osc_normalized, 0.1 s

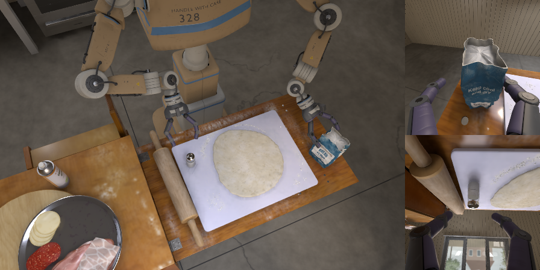R 410 -211 136, 75 -2 -66, 3 100 0, 75, tips 0 -46 146, 0 45 147. L 601 330 118, 86 28 -43, 30 -95 -1, 104, tips 0 61 146, 0 -60 147. Camera 902 -367 1232, -40 19 -90, 38 92 2

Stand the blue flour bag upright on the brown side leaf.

[-0.002, 0.001, 0.001, 0.000, 0.000, 0.000, -0.20, 0.000, 0.000, 0.000, 0.000, 0.000, 0.000, -0.102, -0.035, 0.051, 0.000, 0.000, 0.000, -0.65, 0.000, 0.000, 0.000, 0.000, 0.000, 0.000]
